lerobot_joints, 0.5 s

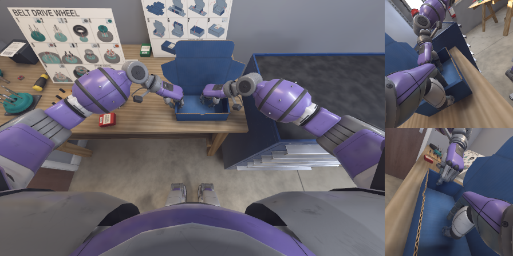R joints 48 41 -60 95 73 -42 -30, 440 -70 20, 6 13 -99, 42 90 14, 9, tips 15 30 124, 15 65 126, 6 43 74, -10 40 66. L joints 51 39 -57 95 83 -61 -49, 407 70 43, 0 -5 -100, -6 100 -5, 0, tips 14 -37 123, 17 -56 124, 6 -45 62, -10 -43 56. Torso joints 524. Base. Head 0 66. Camera 80 1 537, 41 0 -91, 0 -100 0
{"right_j1.pos": 48.0, "right_j2.pos": 41.2, "right_j3.pos": -59.8, "right_j4.pos": 94.6, "right_j5.pos": 73.1, "right_j6.pos": -42.5, "right_j7.pos": -30.4, "right_grip.pos": 9, "right_thumb_x.pos": 15.2, "right_thumb_y.pos": 30.4, "right_thumb_z.pos": 123.8, "right_index_x.pos": 15.4, "right_index_y.pos": 64.8, "right_index_z.pos": 125.5, "right_middle_x.pos": 6.4, "right_middle_y.pos": 43.3, "right_middle_z.pos": 74.3, "right_ring_x.pos": -9.8, "right_ring_y.pos": 40.2, "right_ring_z.pos": 66.2, "left_j1.pos": 51.3, "left_j2.pos": 39.3, "left_j3.pos": -57.2, "left_j4.pos": 95.0, "left_j5.pos": 83.0, "left_j6.pos": -61.2, "left_j7.pos": -49.5, "left_grip.pos": 0, "left_thumb_x.pos": 14.5, "left_thumb_y.pos": -37.0, "left_thumb_z.pos": 122.8, "left_index_x.pos": 16.6, "left_index_y.pos": -56.3, "left_index_z.pos": 124.0, "left_middle_x.pos": 6.5, "left_middle_y.pos": -45.3, "left_middle_z.pos": 62.1, "left_ring_x.pos": -10.2, "left_ring_y.pos": -42.9, "left_ring_z.pos": 56.0, "t1.pos": 523.8, "forward.pos": 0.0, "left.pos": 0.0, "turn_left.pos": 0.0, "pan.pos": -0.1, "tilt.pos": 65.8}

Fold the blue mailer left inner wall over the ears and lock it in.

{"right_j1.pos": 47.0, "right_j2.pos": 41.1, "right_j3.pos": -60.1, "right_j4.pos": 92.9, "right_j5.pos": 74.1, "right_j6.pos": -41.4, "right_j7.pos": -32.9, "right_grip.pos": 33, "right_thumb_x.pos": 13.3, "right_thumb_y.pos": 7.6, "right_thumb_z.pos": 126.3, "right_index_x.pos": 15.0, "right_index_y.pos": 64.9, "right_index_z.pos": 125.8, "right_middle_x.pos": 6.3, "right_middle_y.pos": 43.4, "right_middle_z.pos": 74.2, "right_ring_x.pos": -9.8, "right_ring_y.pos": 40.6, "right_ring_z.pos": 65.5, "left_j1.pos": 51.7, "left_j2.pos": 39.2, "left_j3.pos": -57.0, "left_j4.pos": 95.2, "left_j5.pos": 83.0, "left_j6.pos": -61.5, "left_j7.pos": -49.1, "left_grip.pos": 4, "left_thumb_x.pos": 15.9, "left_thumb_y.pos": -33.0, "left_thumb_z.pos": 123.3, "left_index_x.pos": 18.1, "left_index_y.pos": -59.8, "left_index_z.pos": 124.5, "left_middle_x.pos": 6.5, "left_middle_y.pos": -46.7, "left_middle_z.pos": 61.1, "left_ring_x.pos": -10.2, "left_ring_y.pos": -42.9, "left_ring_z.pos": 56.0, "t1.pos": 523.3, "forward.pos": 0.1, "left.pos": 0.1, "turn_left.pos": 0.0, "pan.pos": -0.1, "tilt.pos": 65.8}
